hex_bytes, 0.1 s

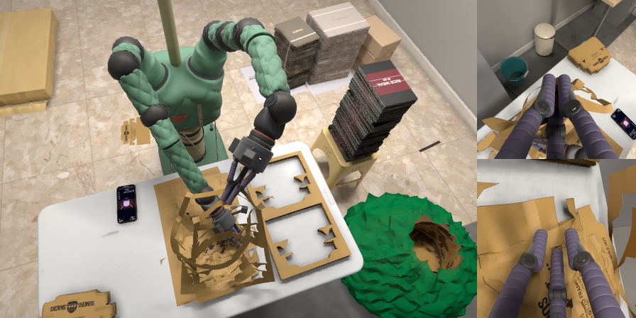R 56 1225 301, 60 52 -61, 37 -85 -37, 23. L -1 680 272, -48 47 -73, -83 -52 21, 5. Camera 1989, 3 87 49, 100 -4 0

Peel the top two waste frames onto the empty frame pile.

800800800800800800C5A800800800800800800FFF
